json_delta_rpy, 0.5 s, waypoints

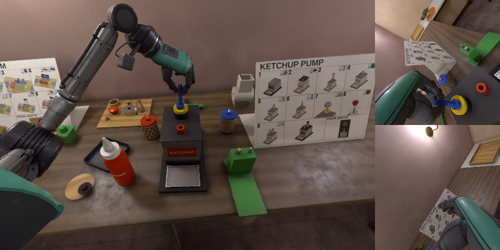R 421 -265 584, 45 82 -37, 79 -55 -26, 96, tips 15 -12 123, 21 106 124, 4 106 125, -13 107 122, -28 104 102. L 513 225 240, 23 9 -97, -36 93 1, 6, tips 14 -35 124, 24 -56 125, 6 -55 125, -10 -42 59, -22 -40 54. Base. Head 22 39. Camera 125 32 518, 65 29 -70, 37 -93 -4

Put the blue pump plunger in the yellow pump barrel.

{"right": {"position": {"x": -0.1, "y": 0.2, "z": 0.3}}, "left": {"position": {"x": -4.1, "y": 2.4, "z": -14.6}, "rotation": {"roll": -1.2, "pitch": -3.3, "yaw": 0.1}, "grip": 0.00, "thumb": {"thumb_x": 3.0, "thumb_y": -11.5, "thumb_z": -3.0}, "index": {"index_x": -1.9, "index_y": 7.1, "index_z": -2.0}, "middle": {"middle_x": 0.0, "middle_y": 4.5, "middle_z": -2.0}, "ring": {"ring_x": 0.0, "ring_y": -1.0, "ring_z": -2.0}, "little": {"little_x": 0.0, "little_y": -0.5, "little_z": -1.5}}, "base": {"forward": 0.1, "left": 0.0, "turn_left": 0.0}}
